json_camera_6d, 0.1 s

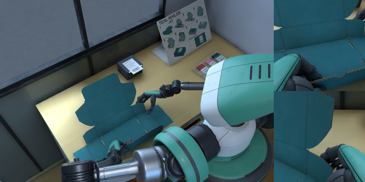R 34 97 1403, -45 87 19, -73 -48 49, 63, tips 15 8 125, 21 85 125, 4 86 125, -13 86 122, -27 88 109. L -50 288 1267, 52 32 79, 58 55 -60, 0, tips 15 -39 124, 19 -51 124, 4 -53 124, -12 -54 121, -27 -56 108. Base. Camera 1205, 0 -62 -78
{"right": {"position": [0.034, 0.097, 1.403], "rotation": [-0.518, -0.078, -0.852, -0.728, -0.482, 0.487], "gripper": 0.063, "thumb": [0.015, 0.008, 0.125], "index": [0.021, 0.085, 0.125], "middle": [0.004, 0.086, 0.125], "ring": [-0.013, 0.086, 0.122], "little": [-0.027, 0.088, 0.109]}, "left": {"position": [-0.050, 0.288, 1.267], "rotation": [0.625, -0.774, -0.099, 0.581, 0.547, -0.603], "gripper": 0.000, "thumb": [0.015, -0.039, 0.124], "index": [0.019, -0.051, 0.124], "middle": [0.004, -0.053, 0.124], "ring": [-0.012, -0.054, 0.121], "little": [-0.027, -0.056, 0.108]}, "base": [0.000, 0.000, 0.000]}

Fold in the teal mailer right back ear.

{"right": {"position": [0.018, 0.097, 1.403], "rotation": [-0.503, -0.058, -0.862, -0.749, -0.468, 0.468], "gripper": 0.062, "thumb": [0.015, 0.008, 0.125], "index": [0.021, 0.085, 0.125], "middle": [0.004, 0.085, 0.125], "ring": [-0.013, 0.086, 0.122], "little": [-0.027, 0.088, 0.109]}, "left": {"position": [-0.060, 0.293, 1.267], "rotation": [0.611, -0.787, -0.083, 0.601, 0.530, -0.598], "gripper": 0.000, "thumb": [0.018, -0.069, 0.109], "index": [0.020, -0.034, 0.116], "middle": [0.005, -0.046, 0.121], "ring": [-0.012, -0.049, 0.119], "little": [-0.027, -0.056, 0.109]}, "base": [-0.009, 0.000, -0.026]}
